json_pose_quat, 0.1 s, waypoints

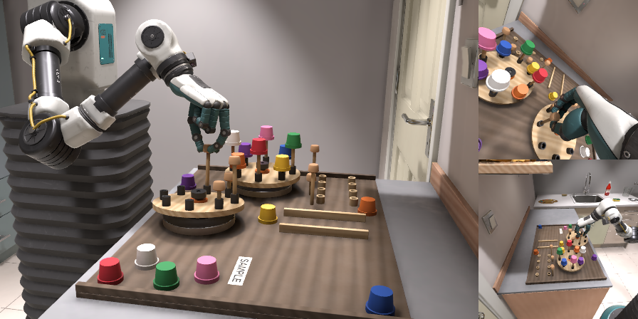R 475 -401 133, 1 -14 -99, 99 -17 3, 11, tips 15 32 124, 24 59 125, 6 57 125, -10 43 56, -22 42 51. Base. Camera 713 -1265 350, -19 95 -26, 98 20 0
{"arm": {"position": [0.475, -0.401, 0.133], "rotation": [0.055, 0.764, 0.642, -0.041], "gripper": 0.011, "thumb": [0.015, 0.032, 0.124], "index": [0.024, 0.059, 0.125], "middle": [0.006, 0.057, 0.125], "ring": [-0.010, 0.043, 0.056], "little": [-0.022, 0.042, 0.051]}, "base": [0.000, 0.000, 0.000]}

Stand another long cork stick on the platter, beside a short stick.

{"arm": {"position": [0.473, -0.404, 0.115], "rotation": [0.049, 0.764, 0.642, -0.043], "gripper": 0.000, "thumb": [0.018, 0.057, 0.114], "index": [0.021, 0.048, 0.121], "middle": [0.006, 0.045, 0.120], "ring": [-0.010, 0.043, 0.055], "little": [-0.021, 0.041, 0.051]}}
